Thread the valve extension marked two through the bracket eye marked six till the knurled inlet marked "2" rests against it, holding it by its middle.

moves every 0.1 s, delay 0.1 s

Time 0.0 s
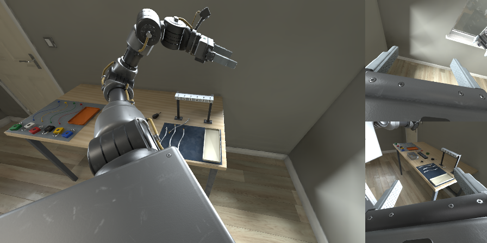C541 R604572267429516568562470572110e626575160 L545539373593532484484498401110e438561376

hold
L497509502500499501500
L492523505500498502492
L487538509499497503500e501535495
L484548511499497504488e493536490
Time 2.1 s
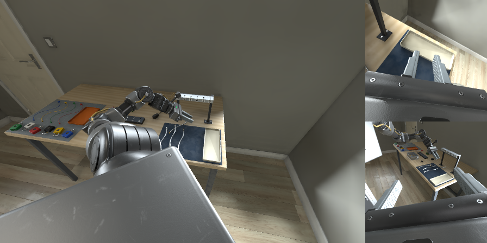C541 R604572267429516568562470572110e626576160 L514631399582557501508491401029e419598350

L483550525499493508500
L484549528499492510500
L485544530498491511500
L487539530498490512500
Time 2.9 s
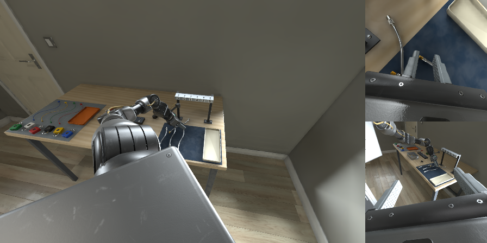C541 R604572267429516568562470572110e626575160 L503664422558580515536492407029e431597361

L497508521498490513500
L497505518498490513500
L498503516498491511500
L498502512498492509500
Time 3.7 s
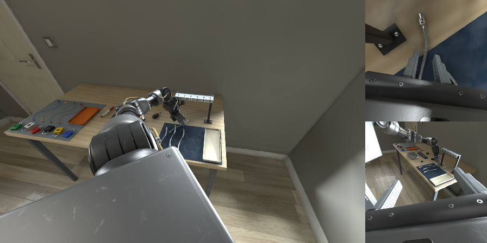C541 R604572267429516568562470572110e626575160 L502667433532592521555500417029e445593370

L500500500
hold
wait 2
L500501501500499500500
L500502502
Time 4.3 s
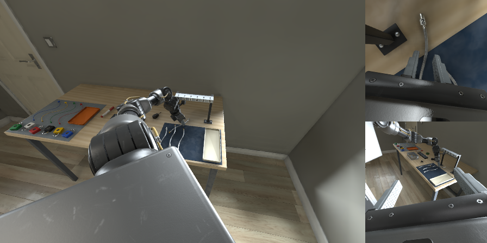C541 R604572267429516568562470572110e626575160 L502667433531593521555500417029e446593370

L500504501
L500505500
L500505500
L500505500
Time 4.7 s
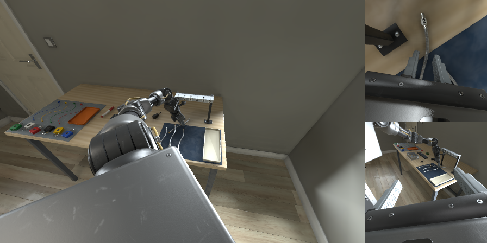C541 R604572267429516568562470572110e626575160 L502669434531593521556500417029e447593370

L500505500
L500505500
L500505500
L500500500
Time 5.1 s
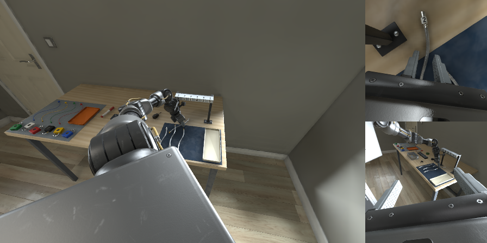C541 R604572267429516568562470572110e626576161 L502671434531593521556500417029e447594370

hold
hold
hold
hold
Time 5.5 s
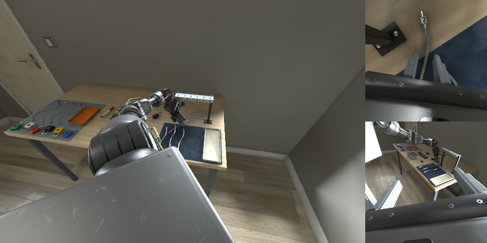C541 R604572267429516568562470572110e626575160 L502670433531593521556500417029e447594370

hold
L500500500501500500471
hold
hold
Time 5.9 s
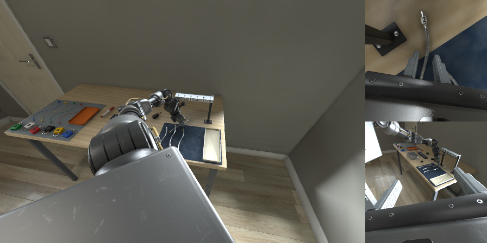C541 R604572267429516568562470572110e626575160 L502670433531593521556500417029e447594370

L500500500
hold
hold
hold
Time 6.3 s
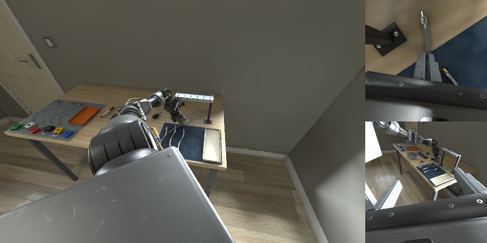C541 R604572267429516568562470572110e626575160 L502670434531593522556501417005e446594369

hold
L502498503502500501500
L504497506505500502500
L505497509508500504500
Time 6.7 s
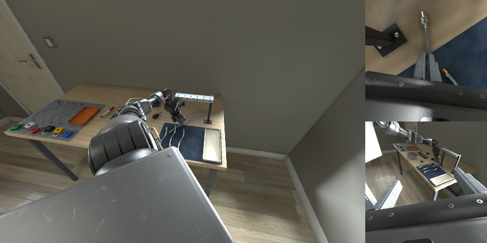C541 R604572267429516568562470572110e626575160 L503670435530592524556504417005e447594369

L506498510510500505500
L507499511510500505500
L508499512511500505500
L507499512510500505500
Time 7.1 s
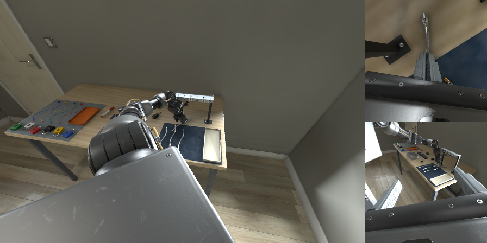C541 R604572267429516568562470572110e626575160 L505669439523590537555519419005e447595369

L506499510509500505500
L505499508508500504500
L504499506506501503500
hold
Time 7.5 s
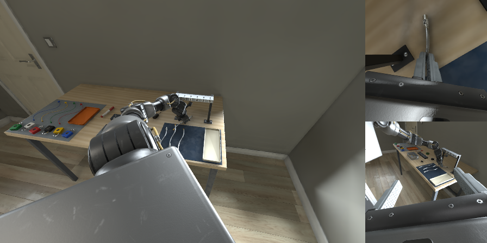C541 R604572267429516568562470572110e626575160 L507669443518586547553531421005e449596369

L501499501502500500500
hold
L500500500
hold
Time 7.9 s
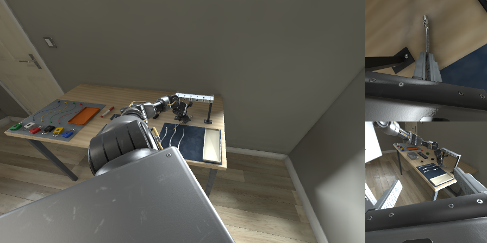C541 R604572267429516568562470572110e626575160 L508669443518586548553533422005e448597369

hold
hold
hold
L503499502501500501500
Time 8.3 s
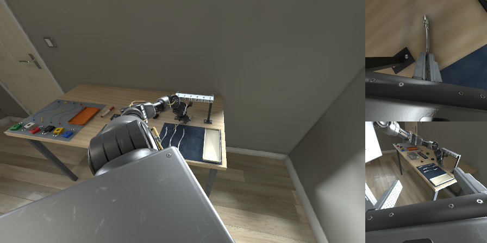C541 R604572267429516568562470572110e626575160 L508669443518586548553532422005e448597369

L507499505502500502500
L510499507504500502500
L512499509505500502500
L512500508505501502500
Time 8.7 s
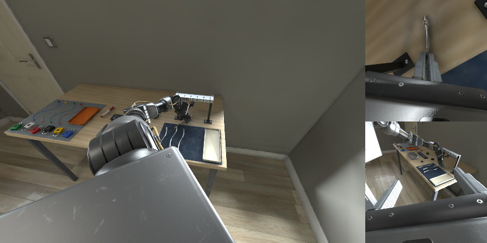C541 R604572267429516568562470572110e626575160 L511669446516584552552537423005e452598369

L511499507504501502500
L509499506504500502500
L507499505503500502500
L504499503502500501500
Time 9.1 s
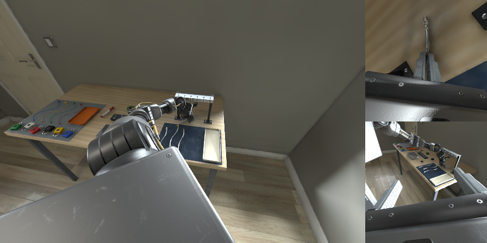C541 R604572267429516568562470572110e626575160 L515669448514581556551543425005e456599369

hold
hold
L500500500
hold
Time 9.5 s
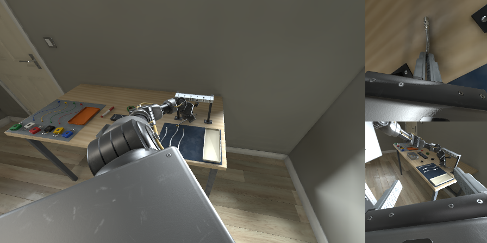C541 R604572267429516568562470572110e626575160 L516668449514581557551543425005e456599369

hold
hold
L499496500502500501500
L498493501504500503500
L497492498506500504500
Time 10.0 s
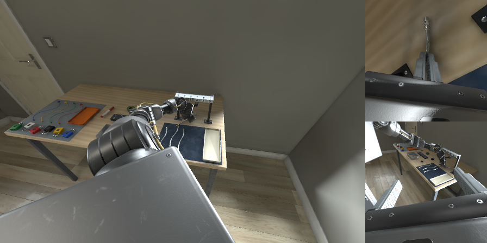C541 R604572267429516568562470572110e626575160 L515668449514581557550544426005e456599369

L497492493506500504500e489501497
L497494484505500503500
L497495476504500501500
L496495469502501498500
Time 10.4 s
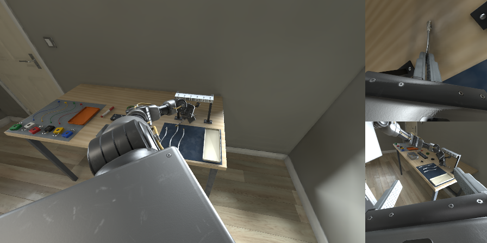C541 R604572267429516568562470572110e626575160 L514665446510577564548552430005e452599368

L495492464499503495500
L493484461497504490500
L492477461496505486500
L494474465496505484500e461454499
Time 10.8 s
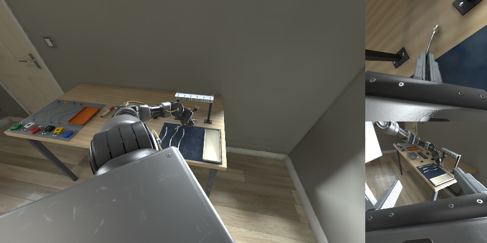C541 R604572267429516568562470572110e626575160 L512660430520575563550547428005e435588367

L497474470496505485500e465474490
L498471473497504485500e463499476
L495465475499503484500e460512466
L494459477501503482500
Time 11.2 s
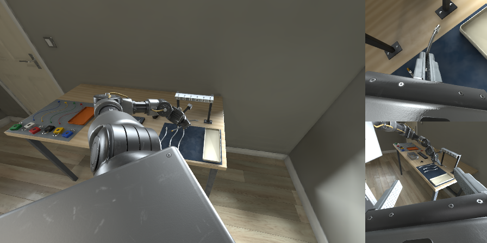C541 R604572267429516568562470572110e626575160 L510651419537573558553534422005e424583363

L494457478502503481500
L495455482503502480500
L496457487504501481500
L497460492505500481500
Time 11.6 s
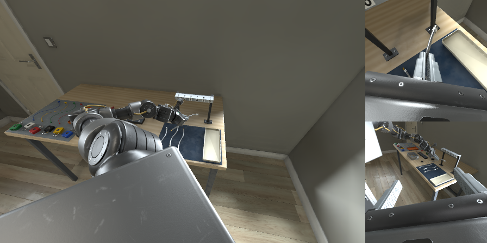C541 R604572267429516568562470572110e626575161 L508631409559557557558519421005e407591343

L498462498506499482500
L499461503507499481500
L499458507507499482500
L500454512508499482500
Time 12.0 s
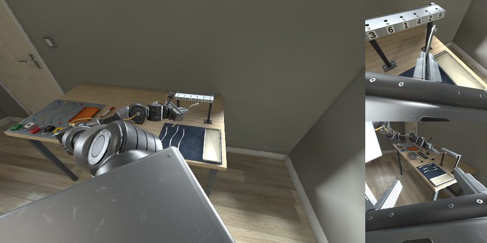C541 R604572267429516568562470572110e626575161 L507615409570535562563510423005e404598333

L502452519509499482500
L503454525509498482500
L504454533510497483500
L505457539510497485500
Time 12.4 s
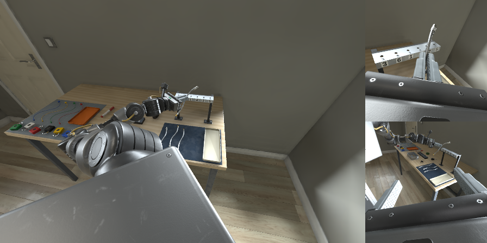C541 R604572267429516568562470572110e626575161 L508596417575509566566503425005e409605334

L506462544510498487500
L507470545508498489500
L507479544507498492500
L506488540505499494500
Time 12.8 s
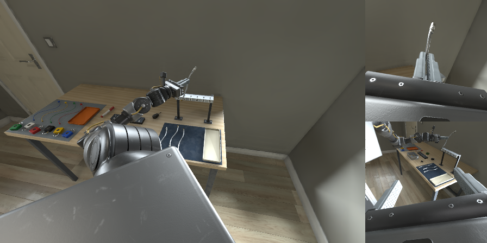C541 R604572267429516568562470572110e626575160 L510581435572488568568500427005e420607344

L505497534503500496500
L504501525502500498500
L502501513
hold
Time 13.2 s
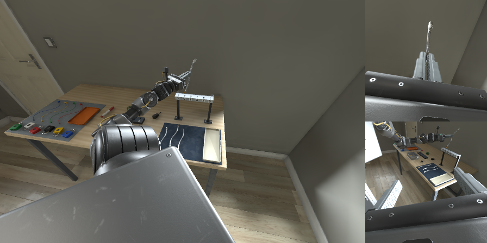C541 R604572267429516568562470572110e626575160 L512580447571481567569500427005e426606351

hold
hold
hold
L500501500
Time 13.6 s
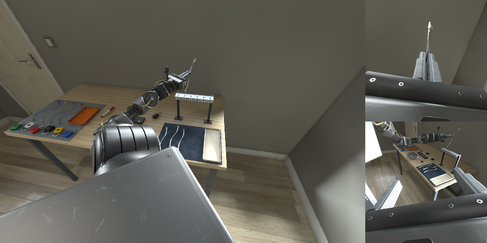C541 R604572267429516568562470572110e626575161 L513580448571481567569500427005e426606351

hold
hold
hold
hold
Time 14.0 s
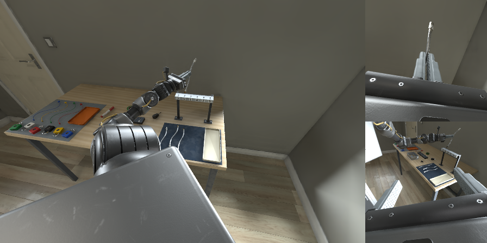C541 R604572267429516568562470572110e626575160 L512580447571481567569500427005e426606351

L500503499
L500506499500500499500
L500507499
L500505499
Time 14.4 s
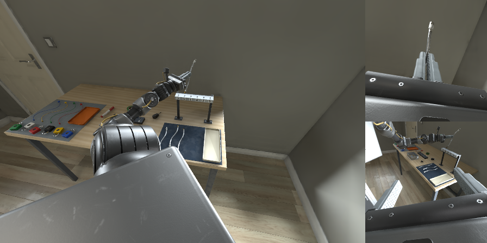C541 R604572267429516568562470572110e626575160 L512581447571481567569500427005e426606350

L500503499
L500502499
hold
hold
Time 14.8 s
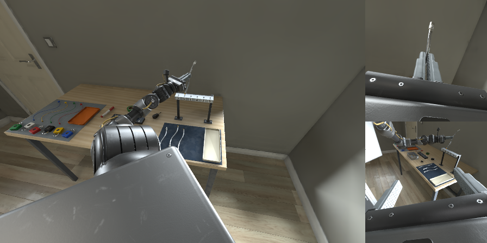C541 R604572267429516568562470572110e626575160 L513583447571480567569500427005e426607350

hold
L500501499
L501502498
L501503499
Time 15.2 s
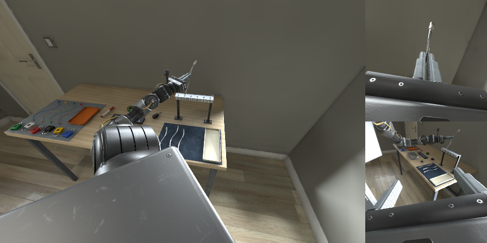C541 R604572267429516568562470572110e626575160 L513583447571480567569500427005e426608349

L500503499
L499504500
L498503499501500499500
L493499495505500493500
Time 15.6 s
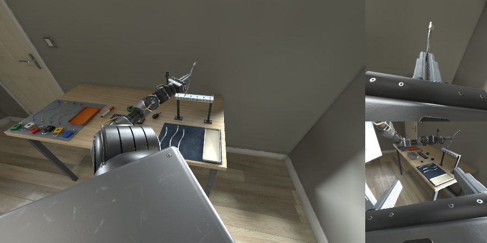C541 R604572267429516568562470572110e626575160 L513585447571480567569500427005e426609349

L487496491508500488500
L483496488511500484500
L482496488511500484500
L485499489510500486500
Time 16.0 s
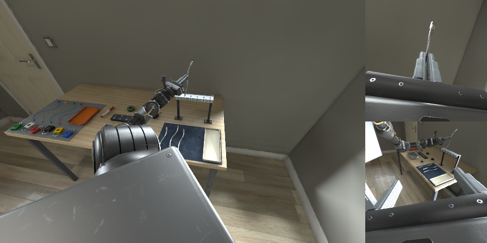C541 R604572267429516568562470572110e626575161 L507584443566461564568496427005e430618342

L488500492508500489500
L493502495505500493500
L497502498
L499503499500500500500
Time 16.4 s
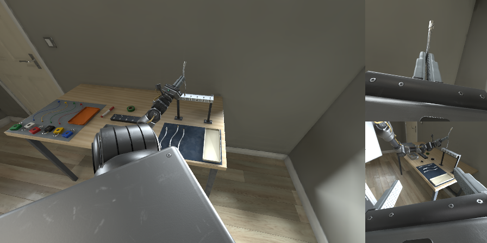C541 R604572267429516568562470572110e626575160 L503584440560447560568494427005e434623339

L500503500499500502500
L501505500498500502500
L501505500498500502500
L501508501499500502500
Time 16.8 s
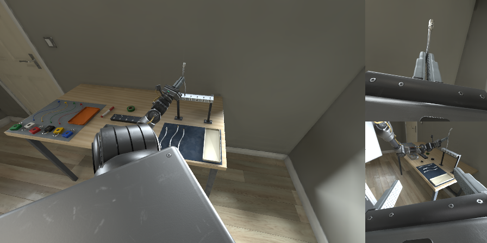C541 R604572267429516568562470572110e626575160 L503585440561449560568494427005e433623339

L502508501499500502500
hold
hold
hold
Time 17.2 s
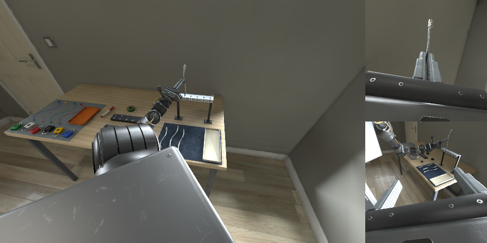C541 R604572267429516568562470572110e626575160 L504588440562451561568495427005e433623338

hold
hold
L503505504497498503500
L506511507493497506500
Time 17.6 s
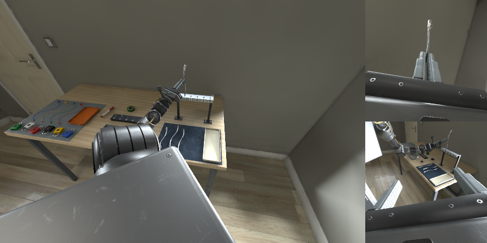C541 R604572267429516568562470572110e626575160 L504588440562451561568495427005e433623338

L508516508490495509500
L507519507489494510500
L505522505488494511500
L504523503488494512500
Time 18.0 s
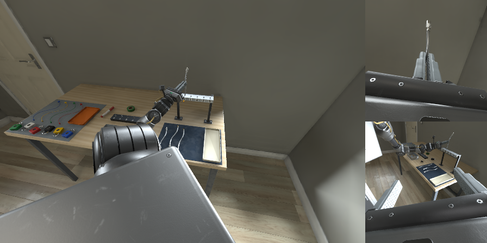C541 R604572267429516568562470572110e626575160 L506594443562466570573494432005e431621339

L502523501487494512500
L500522498487494512500
L499520497488494511500
L499518497488494511500
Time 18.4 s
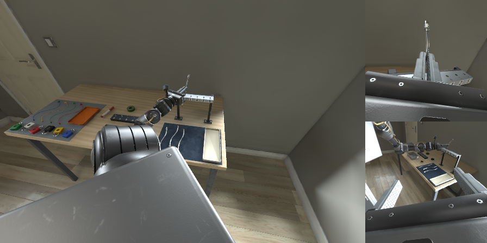C541 R604572267429516568562470572110e626575160 L507605444559492580580496440005e426617339

L499516497488494511500
L498513497489494510500
L499508499491496508500
L500503500493497506500
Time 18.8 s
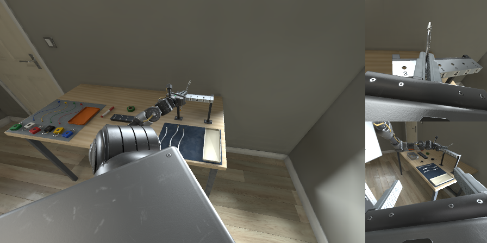C541 R604572267429516568562470572110e626575160 L506611443552513584585499448005e423613342

L501500501496498504500
hold
hold
hold
